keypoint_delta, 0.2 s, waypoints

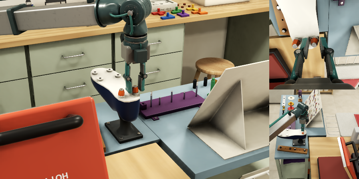R 6 496 1038, 0 100 0, 92 0 38, 26. Base. Camera 667, 0 44 90, 100 -1 0

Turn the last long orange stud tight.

R500500500500500499499500501 B500500500
